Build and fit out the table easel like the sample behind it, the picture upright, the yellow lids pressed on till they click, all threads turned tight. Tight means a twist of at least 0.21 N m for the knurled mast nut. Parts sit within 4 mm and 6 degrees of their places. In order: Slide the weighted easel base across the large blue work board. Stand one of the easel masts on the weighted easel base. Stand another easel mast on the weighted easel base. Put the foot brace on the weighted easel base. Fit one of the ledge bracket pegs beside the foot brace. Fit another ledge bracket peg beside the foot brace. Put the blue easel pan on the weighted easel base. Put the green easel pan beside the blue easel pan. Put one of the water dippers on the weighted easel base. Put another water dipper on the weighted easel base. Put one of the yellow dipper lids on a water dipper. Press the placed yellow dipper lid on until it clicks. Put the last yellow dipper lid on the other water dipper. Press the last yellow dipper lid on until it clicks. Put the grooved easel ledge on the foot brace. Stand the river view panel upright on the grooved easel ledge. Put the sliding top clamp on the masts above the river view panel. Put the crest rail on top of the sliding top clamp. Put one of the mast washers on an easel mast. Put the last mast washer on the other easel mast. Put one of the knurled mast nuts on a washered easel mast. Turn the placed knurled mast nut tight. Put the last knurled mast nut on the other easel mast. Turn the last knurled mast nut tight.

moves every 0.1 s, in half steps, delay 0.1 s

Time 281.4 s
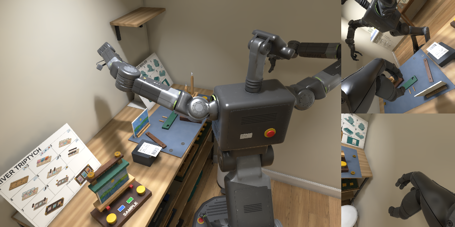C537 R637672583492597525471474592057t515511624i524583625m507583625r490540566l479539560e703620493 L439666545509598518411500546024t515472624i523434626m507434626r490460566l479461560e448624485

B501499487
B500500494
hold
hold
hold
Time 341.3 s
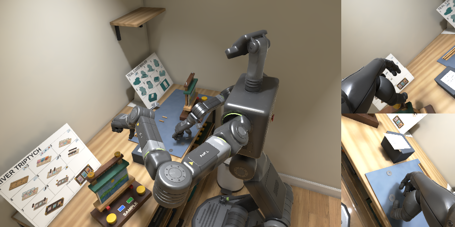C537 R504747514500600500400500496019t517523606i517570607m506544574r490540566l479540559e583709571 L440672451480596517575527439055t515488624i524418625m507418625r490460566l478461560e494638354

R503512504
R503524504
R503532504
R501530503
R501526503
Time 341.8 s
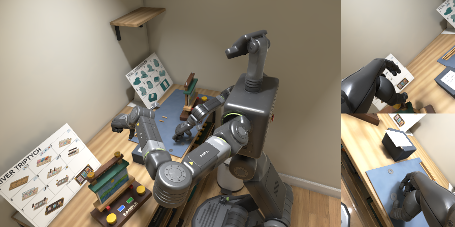C537 R504751514500600501400500496019t517523606i517570607m506544574r490540566l479540559e584710571 L440672451480596517575527439055t515488624i524418625m507418625r490460566l478461560e494638354

R502518501
R501512503499502502500
R502508501
hold
hold
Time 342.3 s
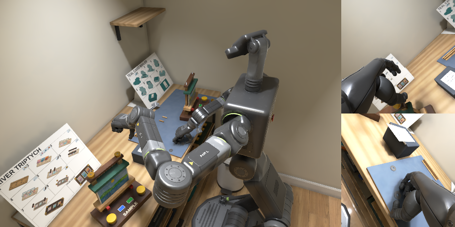C537 R504755514500600500400500497019t517523606i517570607m506544574r490540566l479540559e586711570 L440672451480596517575527439055t515488624i524418625m507418625r490460566l478461560e494638354

Rt501503500i500498501
Rt501505500i500496501
hold
Ri500495500
Ri501495500
Rt500501500i501495500
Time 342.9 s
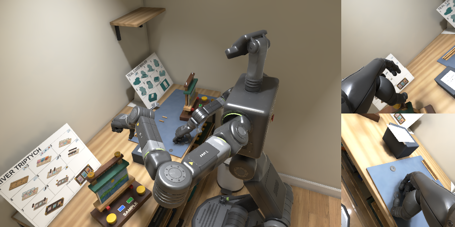C537 R503755514499600500400499497013t517528606i517568608m506544574r490540566l479540559e586711570 L440672451480596517575527439055t515488624i524418625m507418625r490460566l478461560e494638354

Rt500502500i501495500
Rt500503500i500495500
Rt500503500i500495500
Rt500501500i499500500
Rt500501499i500498499m500500499r500500499
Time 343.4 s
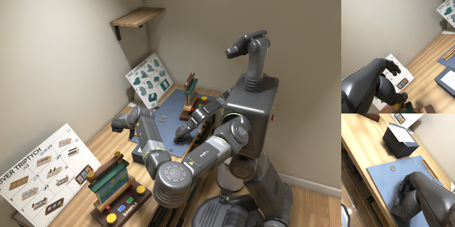C537 R504755514499600500400499497008t517530607i518562608m506544574r490540566l479540559e586711570 L440672451480596517575527439055t515488624i524418625m507418625r490460566l478461560e494638354

Rt501502498i501496498m500500497r500500497l500500497
hold
Rt501503499i501495499m500500497r500500497
Rt500503499m500500497r500500497l500500498
Rm500500497r500500497l501501498
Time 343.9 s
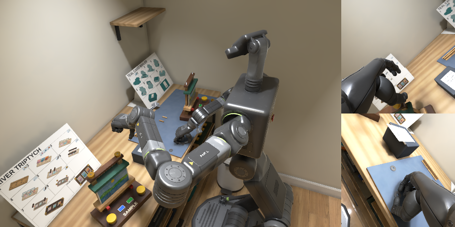C537 R504755514499600500400499497007t518531606i518562607m506544571r490540563l479540557e586711570 L440672451480596517575527439055t515488624i523418625m507418625r490460566l478461560e494638354

Rm500500497r500500497l501501498
Rt500503498m500500497l500501498
R502488505
R503460513499498497500m500501498r500501498l500501498
R503428529497498496500
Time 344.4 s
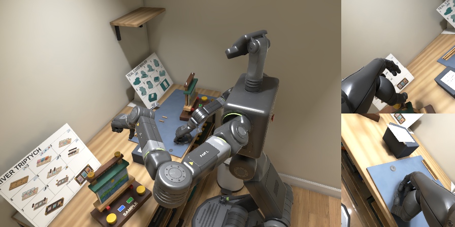C537 R504755514500600500400500497007t518531606i518562608m506544566r490540559l479541554e586711570 L440672451480596517575527439055t515488624i524418625m507418625r490460566l478461560e494638354

R507404553496496494500
R510396573497496489500t500504499m500500499r499502499
R512392587495494488500e511414562
R512396591493494487500e519410559
R513396594493494487500
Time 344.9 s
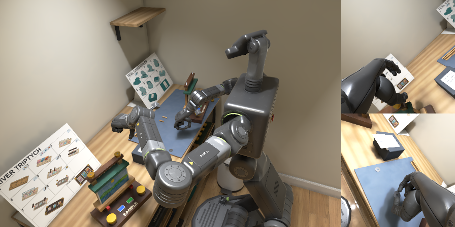C537 R506733527506600498400506494007t517531607i518561608m506545564r490542557l479542552e586697582 L440672451480596517575527439055t515488624i524418625m507418625r490460566l478461560e494638354

R513398594494494486500
R514398592494494486500
R514400595494494486500
R514400595494494486500
R514404597494494486500
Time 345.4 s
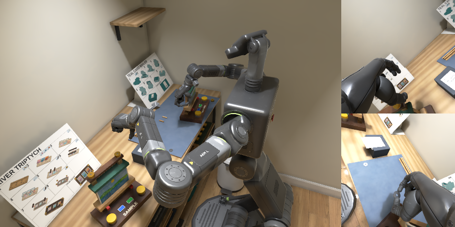C537 R509707551517598493402516488007t517531607i518561608m506545564r490542557l479542552e592678591 L440672452480596517575527439055t515488624i524418625m507418625r490460566l478461560e494638354

R514404597494494486500
R514412592493496487500
R511424584495496488500
R510450568497496489500
R507482548499496493500
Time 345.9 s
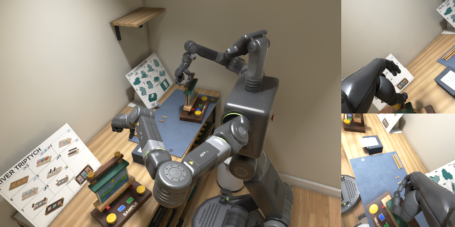C537 R513685574528595488405526483007t517531607i518561608m506545564r490542557l478542552e591667594 L440672452480596517575527439055t515488624i524418625m507418625r490460566l478461560e494638354

R506502528500498496500
R503506513
hold
hold
hold
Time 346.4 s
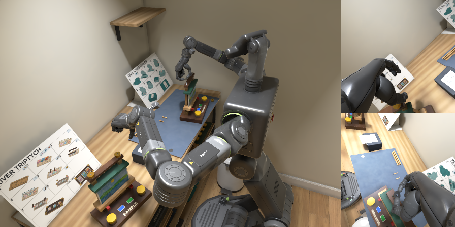C537 R514683581532594488406529481007t517531607i518561608m506545564r490542557l478542552e589666594 L440672452480596517575527439055t515488624i523418625m507418625r490460566l478461560e494638354

hold
R501508498497500496500
R501518498494500495500
R500524500491502491500
R500522500493502492500
R500516500496502495500
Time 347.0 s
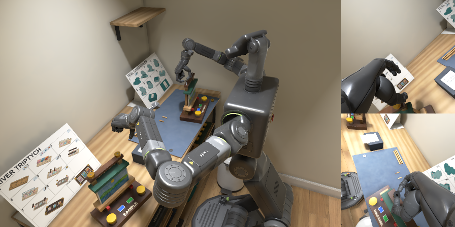C537 R514687581536592484408533480007t517531607i518561608m506545564r490542557l478542552e589667594 L440672452480596517575527439055t515488624i524418625m507418625r490460566l478461560e494638354

R503512499
hold
R506502496
R508502497503500508500
R508502497505500516500
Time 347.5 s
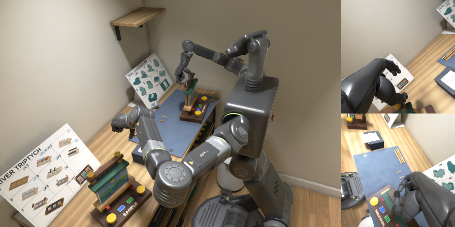C537 R515689581537591483408533480007t517531607i518561608m506545564r490542557l478542552e589668594 L440672452480596517575527439055t515488624i524418625m507418625r490460566l478461560e494638354

R510502498510500530500
R508504497514500539500
R508504497514500539500
R505508498511500531500
R503512499506500519500
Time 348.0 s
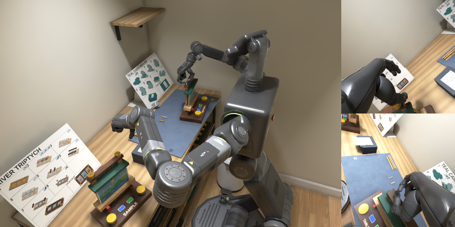C537 R515689581511599492402509483006t517532605i518562608m506545564r490542557l478542552e602668594 L441672452480596517575527439055t515488624i524418625m507418625r490460566l478461560e494638354

R500514500t501502500i501494497
hold
Rt500502500i500496499
Rt500502499
hold
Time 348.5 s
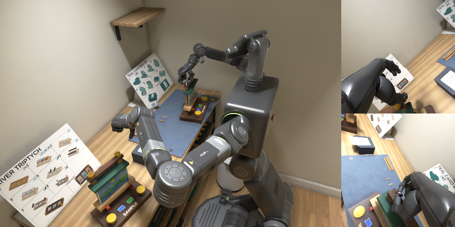C537 R514691581505600494402504483001t518535605i519556606m506545564r490542557l478542552e608668594 L440672452480596517575527439055t515488624i524418625m507418625r490460566l478461560e494638354

Rt500502501i500498502m500499510r500498509l500497507
Rt500499502i500497502
Rt500500501i500500499m500500507r500499506
Rt500503498i500498497m500501499r500501499l501501499
Rm500500497r500500497l501501497
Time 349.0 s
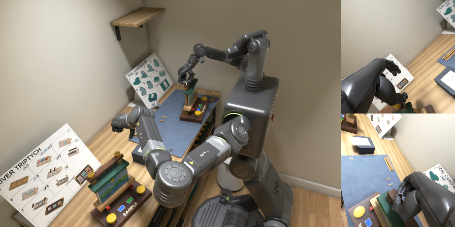C537 R514691581505600494402504483000t518535606i519556607m506543573r490540565l478539559e608668594 L441672452480596517575527439055t515488624i524418625m507418625r490460566l478461560e494638354

Rt500504498i500497499m500500497r500500497
Rt500503499m500500497r500500497l500500498
Rm500500497r500500497l500500498
Rt501503499m500500497l500501498
R500498500m500500497r500501497l501501498
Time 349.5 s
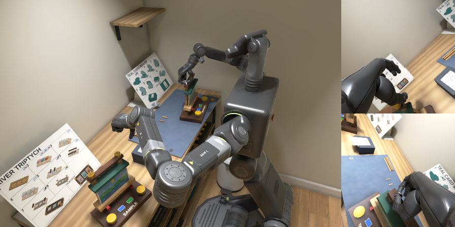C537 R514691581505600494402504483000t517536606i519555607m506544568r490540560l478540555e608668594 L441672452480596517575527439055t515488624i524418625m507418625r490460566l478461560e494638354

Rm500500497l500501498
R501498503m500501498
R501496503r500501499
R500496504
Rt500503499
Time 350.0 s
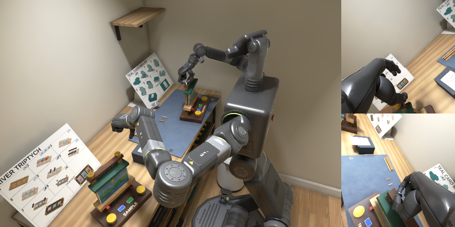C537 R514691582505600494402504483000t518537606i519555607m506545565r490542558l478541552e608668594 L441672452480596517575527439055t515488624i524418625m507418625r490460566l478461560e494638354

R499498502
R501498503i500497499
R500496504
R500496504
Rt500501500i500499500m500500501r500500501l501500501
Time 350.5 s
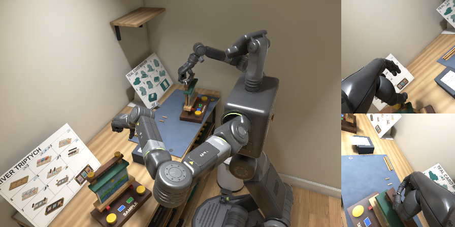C537 R514690583505600494402504483000t518538605i519554607m506545565r490542558l478541552e607668594 L441672452480596517575527439055t515488624i524418625m507418625r490460566l478461560e494638354

R501498503i500499500m500499502
R500496504r500500502l501499502
Rt500501500m500500502
Ri500498499
R500498500
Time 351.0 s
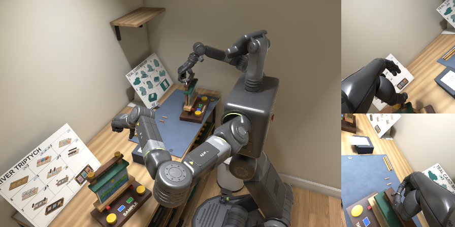C537 R514690584505600494402504483000t518538606i519554607m506544567r490542560l479540554e607668594 L441672452480596517575527439055t515488624i523418625m507418625r490460566l478461560e494638354

Rm500500501
Rr500499500
hold
R498496495
R493486478500502504500
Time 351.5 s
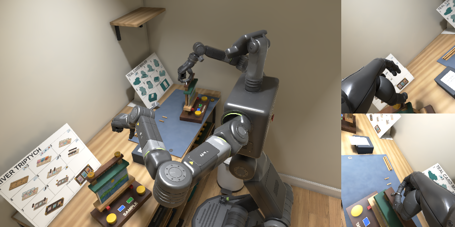C537 R514690584505600494402504483000t518538606i519553607m507544568r490541560l479540554e607668594 L441672452480596517575527439055t515488624i524418625m507418625r490460566l478461560e494638354

R483488453501504507500
R472514423503508513500
R464550403502510514500
R462576398501508516500
R465590401501508516500
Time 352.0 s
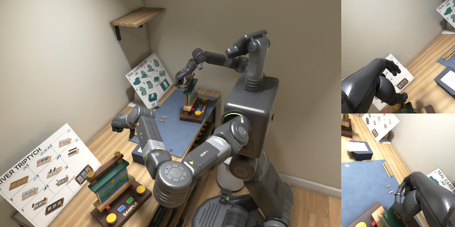C537 R507695568497600495401496488000t517538606i519553607m507544568r490541560l479540554e605671593 L441672452480596517575527439055t515488624i523418625m507418625r490460566l478461560e494638354

R469598408502508514500
R470602413503506513500
R472606418503504511500
R473610421503504511500
R476612425502506510500
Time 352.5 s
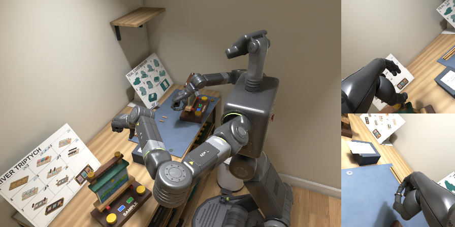C537 R499720546486599497401486493000t517538606i519553607m507544568r490541560l479540554e598688588 L441672452480596517575527439055t515488624i524418625m507418625r490460566l478461560e494638354

R479610431502506510500t501502499
R483604444503504508500
R487592460t501503499i501498499m500500499r500501499l500501499
R491574478503502504500t500502500i500498499
R498556490t500501500
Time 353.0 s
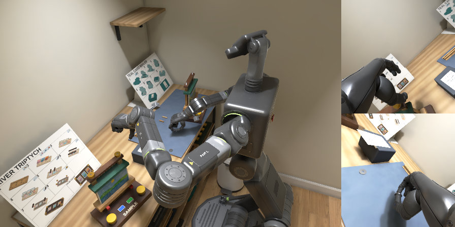C537 R493746531480598499402480496000t518539606i519553607m507544567r490542560l479541554e595708575 L440672451480596517575527439055t515488624i523418625m507418625r490460566l478461560e494638354

R501530498l500500501
Rm500500501r500500501
hold
R501498503
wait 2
R501498503
R500498504
hold
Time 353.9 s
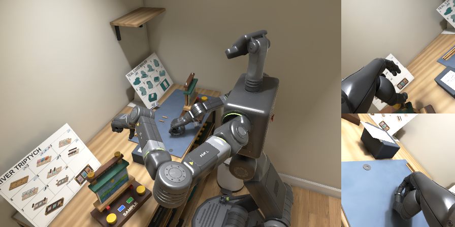C537 R493752530479598500402479497000t518539606i519553607m507544568r490542560l478541555e596711571 L440672451480596517575527439055t515488624i524418625m507418625r490460566l478461560e494638354

R501498503
hold
hold
R502502501
R503504499
R503506499
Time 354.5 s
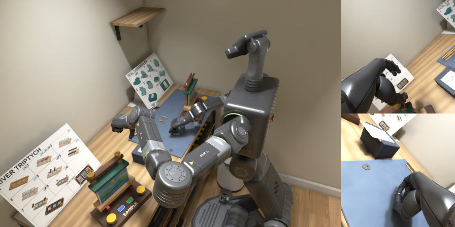C537 R493752531479598500402479497000t518539606i519553607m507544568r490542560l478541555e596711571 L440672451480596517575527439055t515488624i524418625m507418625r490460566l478461560e494638354

R500504500
Re497494505
hold
hold
R502500501
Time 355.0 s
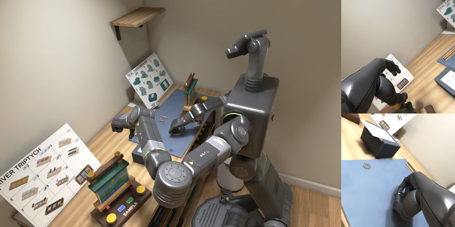C537 R493753531479598500402479497000t518539606i519553607m507544568r490542560l478541555e595711572 L440672452480596517575527439055t515488624i524418625m507418625r490460566l478461560e494638354

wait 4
R501498498
hold
hold
hold
Ri500499500
Rt500501500
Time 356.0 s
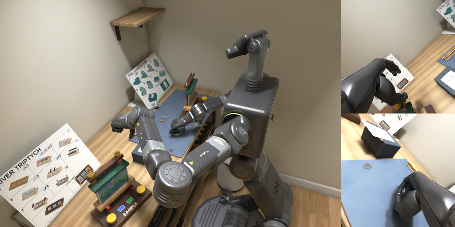C537 R493753530479598500402479497000t518539606i519553607m507544568r490542560l478541555e595711572 L440672451480596517575527439055t515488624i523418625m507418625r490460566l478461560e494638354

Rt500499500i500501500
Rt500498500
Rt500497500i500502500
Rt500497500i500503500
Rt500494501i499507500m500500502r500499501l500499501
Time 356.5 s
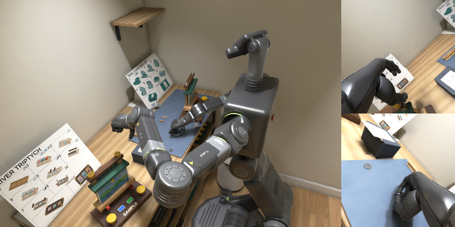C537 R493753530479598500402479497000t518537606i519554607m507544568r490542560l478541555e595711572 L440672451480596517575527439055t515488624i524418625m507418625r490460566l478461560e494638354

Rt499490501i498512500m500499503r500500502l500499503
Rt499489501i498513500m500500505r500500502l501498503
Rr500500502l501499503
Rt500496499m500500503r499500502
hold
